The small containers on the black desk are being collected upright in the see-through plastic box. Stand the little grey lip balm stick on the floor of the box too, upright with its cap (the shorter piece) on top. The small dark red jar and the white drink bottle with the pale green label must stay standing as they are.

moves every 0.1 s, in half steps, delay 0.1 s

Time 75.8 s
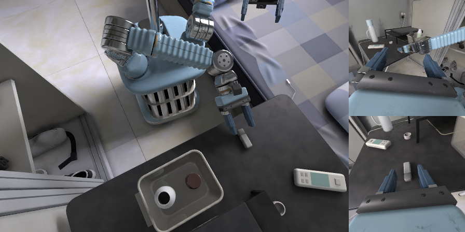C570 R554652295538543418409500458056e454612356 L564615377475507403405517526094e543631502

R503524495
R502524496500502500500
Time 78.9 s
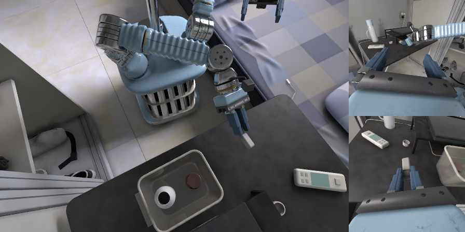C570 R548639289536548420424465445022e450611356 L564615377475507403405517526094e543631502

R439452479481452574500
R434454479481450574500
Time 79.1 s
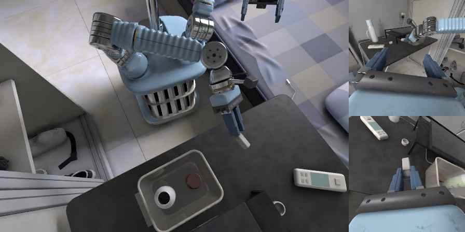C570 R542635287536552422445444438022e446610356 L564615377475507403405517526094e543631502

R432460479482450572500
R430464478482448572500
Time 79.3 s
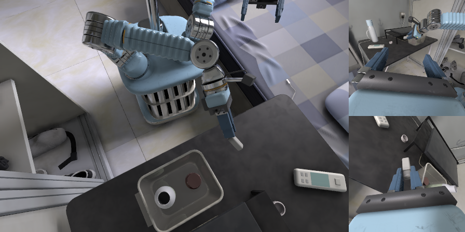C570 R535630284535556425474429434022e442609356 L564615377475507403405517526094e543631502

R429466476483446570500
R429468476484442568500
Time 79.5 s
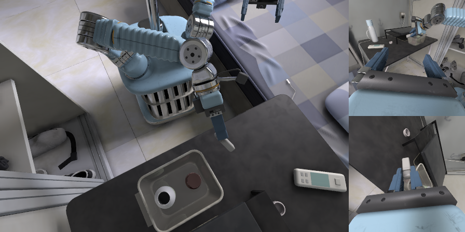C570 R528627282534560428504422437022e438609356 L564615377475507403405517526094e543631502

R429470476482440568500
R427474475483440566500
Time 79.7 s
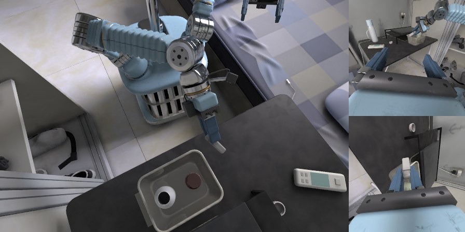C570 R521624279534565432535424445022e434609355 L564615376475507403405517526094e543631502

R430478474484440564500
R428482473485436562500
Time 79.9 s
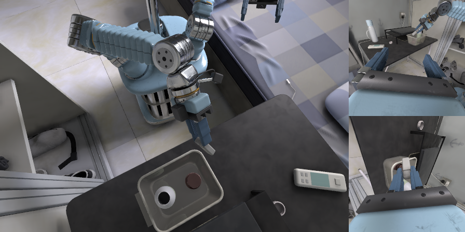C570 R514622277533568435562432460022e431609354 L564615377475507403405517526094e543631502

R430484474485434562500
R431488472484434560500
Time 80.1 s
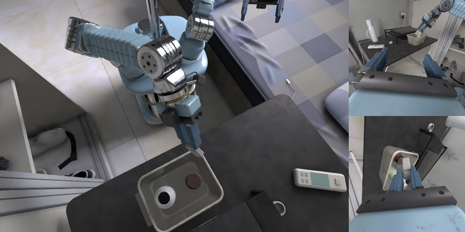C570 R507620274532572438582446480022e429610353 L564615376475507403405517526094e543631502

R439496470485432558500
R444502468486432556500
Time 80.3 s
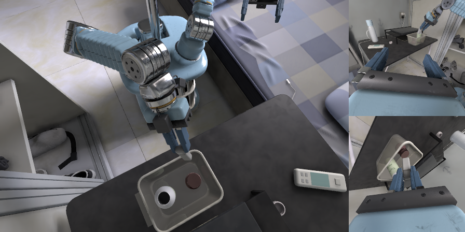C570 R500620271531575442593464503022e428611351 L564615377475507403405517526094e543631502

R461516468488432552500
R479530466493440544500
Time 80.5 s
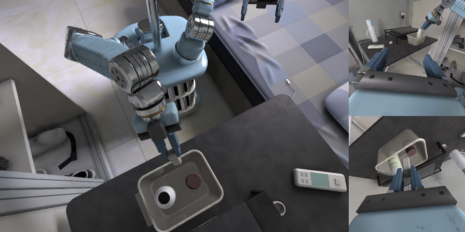C570 R495620268530579446595483527022e427613348 L564615377475507403405517526094e543631502

R499550463504462531500
R513564466512486520500
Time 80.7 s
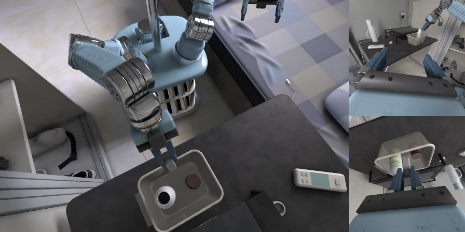C570 R494626263528583452588498548022e432618342 L564615377475507403405517526094e543631502

R518566471514498512500
R512560477513500509500
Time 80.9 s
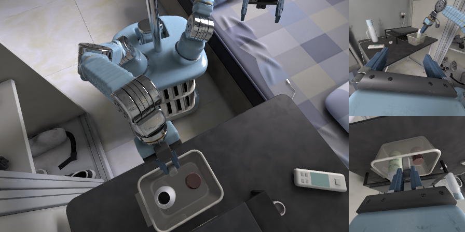C570 R496633260524587457587500548022e437622338 L564615376475507403405517526094e543631502

R509550482511500506500
R508544486507500504500
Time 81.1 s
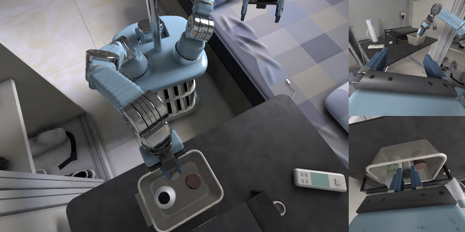C570 R497638258522589460587500549022e439624337 L564615376475507403405517526094e543631502

R503536490505502503500
R501528494
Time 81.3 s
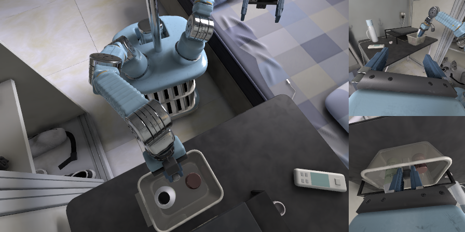C570 R498642257521590462587500549022e441626335 L564615377475507403405517526094e543631502

R500518496502500501500
R501512498
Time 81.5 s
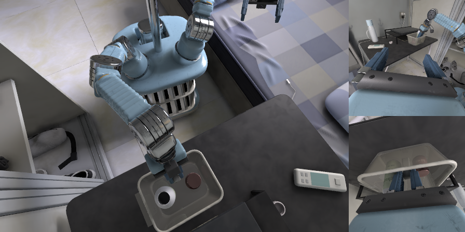C570 R498645256520590463588500548022e441627334 L564615377475507403405517526094e543631502

hold
hold
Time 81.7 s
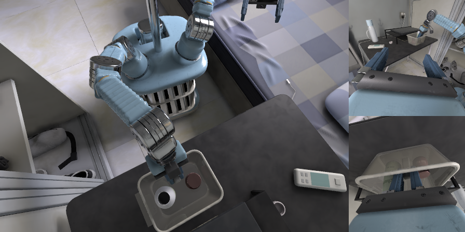C570 R498647256520591463587500548022e441628334 L564615377475507403405517526094e543631502

hold
R499498502
R500504500
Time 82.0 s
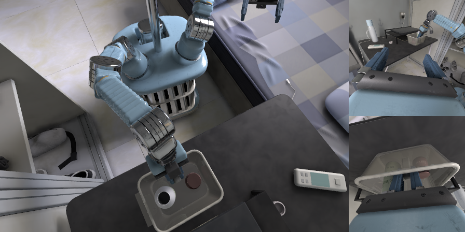C570 R498647256521591463587500548022e441628333 L564615377475507403405517526094e543631502

R500508500
R500508500
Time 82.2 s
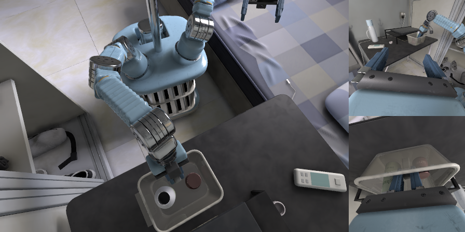C570 R499647256521591463587500548022e441628333 L564615377475507403405517526094e543631502

R499508502
R497508501
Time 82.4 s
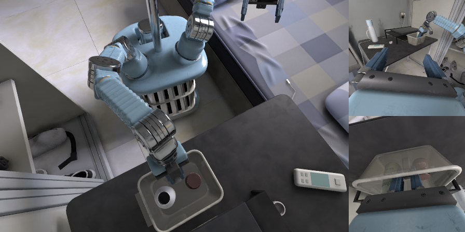C570 R499649255520591463587500549022e440628333 L564615376475507403405517526094e543631502

R499496502
hold
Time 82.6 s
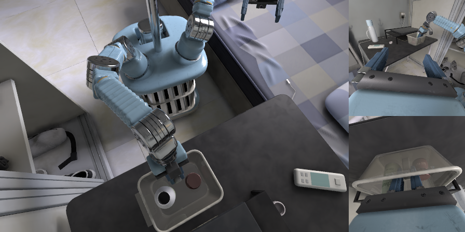C570 R499649256521590462587500548022e439628333 L564615377475507403405517526094e543631502

hold
hold
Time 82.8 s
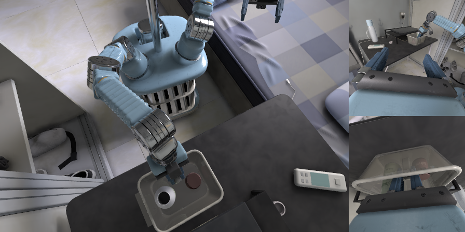C570 R499649255521591463587500549022e440628333 L564615376475507403405517526094e543631502

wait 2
R497498501500500500507
hold
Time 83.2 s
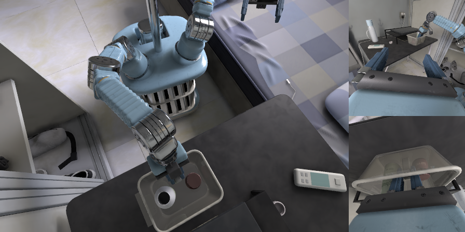C570 R499649256521591463587500548022e440628333 L564615377475507403405517526094e543631502

hold
hold
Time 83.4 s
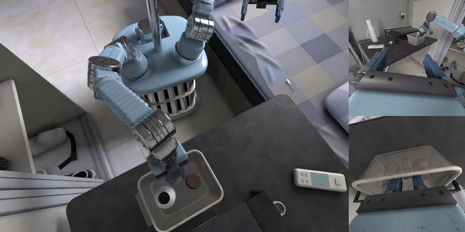C570 R499649256520591463587500548029e440628333 L564615377475507403405517526094e543631502

R499494502
R499486502
R496476503
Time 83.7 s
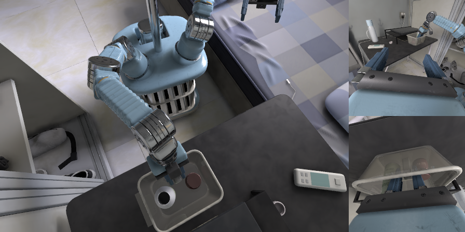C570 R499649256520591463587500548029e440628333 L564615377475507403405517526094e543631502

R494462506498500499500
R493446512495500497500
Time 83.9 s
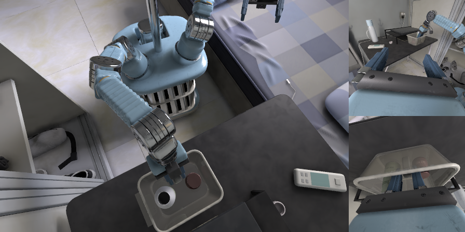C570 R499647256521591463587500548029e441628333 L564615377475507403405517526094e543631502

R489430521489500494500
R482420529484500492500
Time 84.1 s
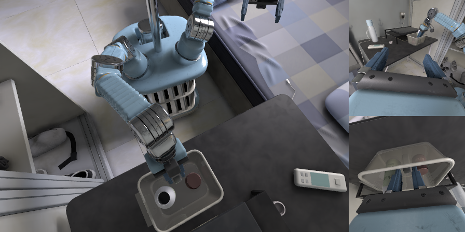C570 R498642257521590462587500548029e442627335 L564615376475507403405517526094e543631502

R478412536481500490500
R476412541481500490500
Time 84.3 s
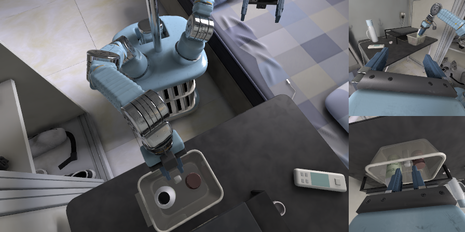C570 R497634259524587457587500548029e438623338 L564615376475507403405517526094e543631502

R474416545482500488500
R475432543485500490540
